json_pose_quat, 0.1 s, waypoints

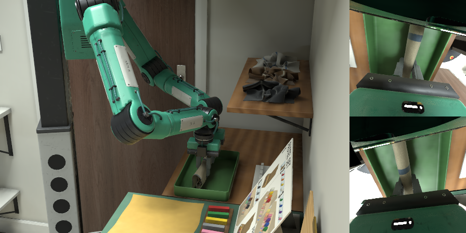R 410 -261 849, 0 -1 -100, 93 -37 0, 22. L 450 -161 847, -1 0 -100, -93 36 1, 22. Base. Camera 113 -1744 1629, 12 93 -35, 99 -13 -1
{"right": {"position": [0.410, -0.261, 0.849], "rotation": [0.003, 0.829, 0.560, -0.005], "gripper": 0.022}, "left": {"position": [0.450, -0.161, 0.847], "rotation": [0.001, 0.565, -0.825, -0.003], "gripper": 0.022}, "base": [0.000, 0.000, 0.000]}

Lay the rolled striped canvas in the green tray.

{"right": {"position": [0.396, -0.255, 0.833], "rotation": [-0.001, 0.827, 0.562, -0.003], "gripper": 0.015}, "left": {"position": [0.435, -0.156, 0.831], "rotation": [0.005, 0.564, -0.826, -0.002], "gripper": 0.015}}
